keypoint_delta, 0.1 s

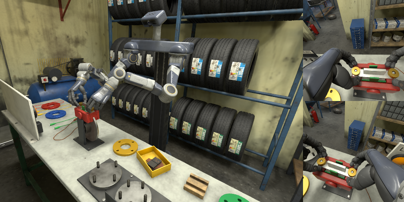R -392 344 847, 37 88 -28, -61 0 -79, 32, tips 14 23 124, 23 70 125, 6 70 125, -10 40 66, -21 39 59. L -305 345 782, -46 88 12, 24 0 97, 33, tips 15 -23 124, 24 -71 125, 7 -71 126, -10 -40 66, -21 -39 59. Base. Camera 1379, 2 34 94, 100 -5 0

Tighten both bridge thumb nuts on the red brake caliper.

R491500483500500536533500528t501500500i500500500m500500500r500500499l500500500 L501500520480500462513500468t500499500i500500500m500500500r500500499l501500500 B500500500
